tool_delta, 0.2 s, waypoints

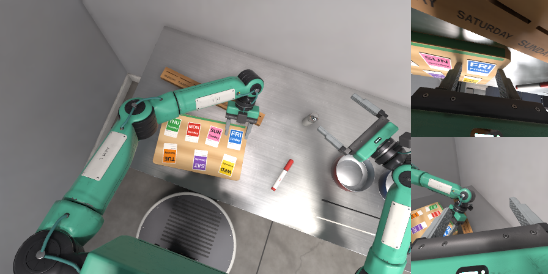R 354 657 195, -64 22 74, 71 -19 67, 110. L 123 956 209, -13 76 -64, 98 0 -20, 64. Camera 990, 1 98 20, 100 -1 0

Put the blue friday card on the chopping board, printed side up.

R500500500500500500500 L491500490500502500500
